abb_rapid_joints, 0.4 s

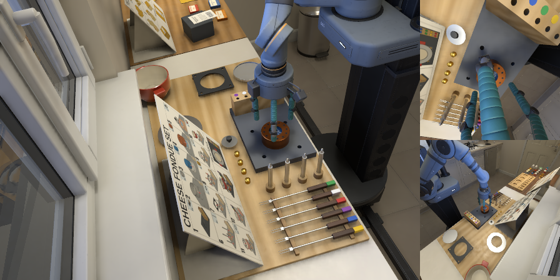R joints 30 -83 41 103 -11 42 63, 423 227 903, 0 0 -100, -35 -94 0, 101. Torso joints 796. Base. Camera 694 929 1662, -7 -68 -73, -96 24 -13
MoveAbsJ [29.6,-83.0,41.2,102.9,-10.9,41.8,63.0], vmax, fine, tool0;
g_MoveTo 100.9;
Set_torso [796.0];
Set_base [0.0,0.0,0.0];

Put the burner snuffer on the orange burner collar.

MoveAbsJ [29.0,-73.9,43.3,97.4,-11.9,45.9,52.8], vmax, fine, tool0;
g_MoveTo 57.7;
